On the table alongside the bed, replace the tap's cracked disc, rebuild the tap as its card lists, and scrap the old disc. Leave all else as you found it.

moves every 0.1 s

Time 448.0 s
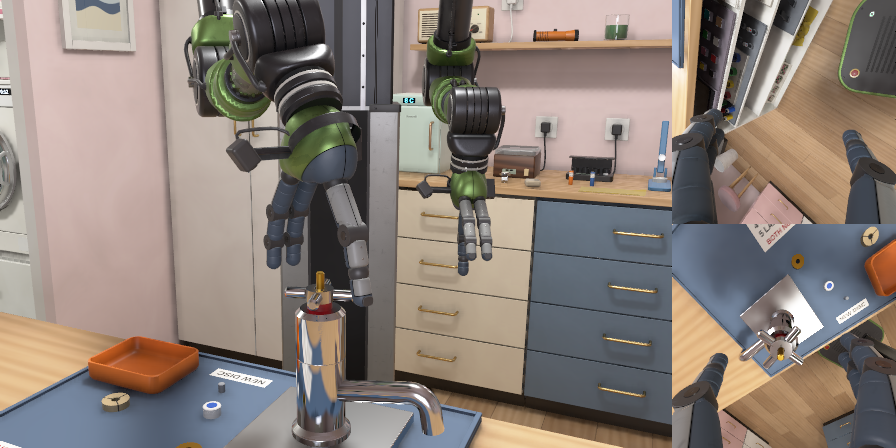C512 R497544403500600500445500584124t500427646i512569648m488569648e462502499 L555571502498590456503544590126t500575645i512426647m488426647e559503597

hold
Rm500504499
R499492501t500508500i500492500m500491500
R499480501t500512500i500489500m500488500
R489474498500501500500i500489499m500489499
R471480494500503500500t500510499i500490499m500490499
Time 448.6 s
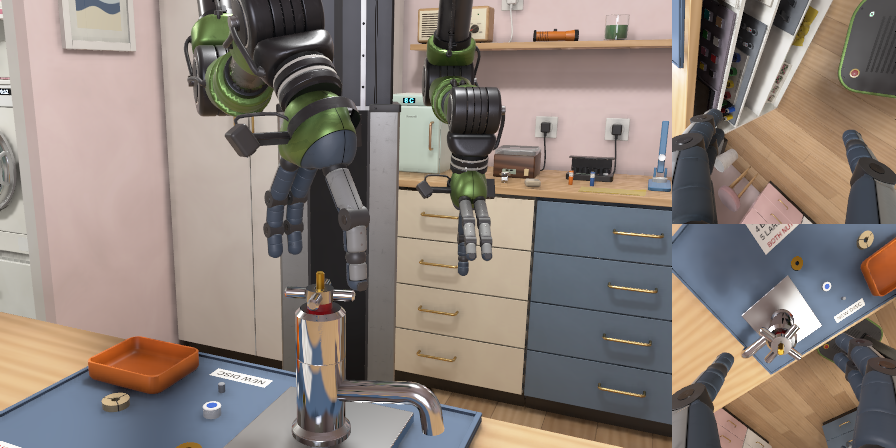C512 R497541403500600500445500584112t500434646i512564647m488563647e462501498 L555571502498590456503544590126t500575645i512426647m488426647e559503597

R456502489500506500500t500510499i500489499m500489499
R448529487500509500500t500511500i500488500m500488500
R450554487500510500500t500511500i500487500m500487500
R455568489500510500500t500512500i500487500m500487500
R461573491499510500500t500511500i500488500m500487500
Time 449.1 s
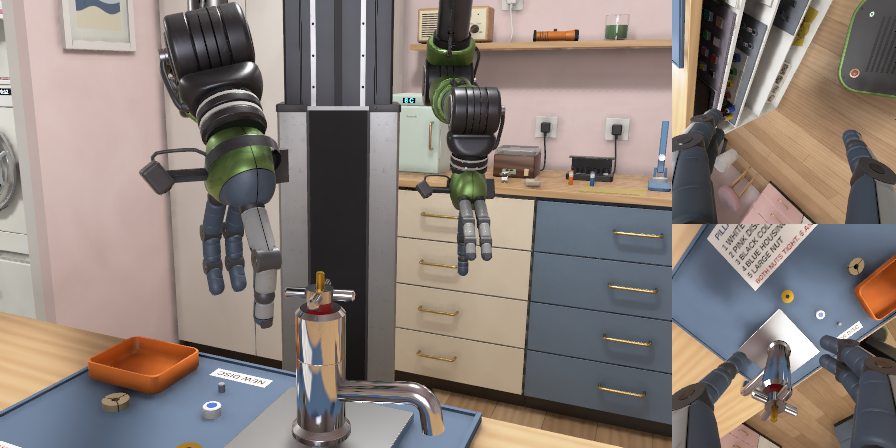C512 R477552397500600501455500589076t500452646i512545646m488544646e455502498 L555571502498590456503544590126t500575645i512426647m488426647e559503597

R465572492499510500500t500511500i500488500m500488500
R470563493499508500500t500512500i500488500m500488500
R477550495499506500500t500512500i500488500m500488500
R485533497499504500500t500512500i500495500m500495500
R492517499t500505500i500495500m500495500
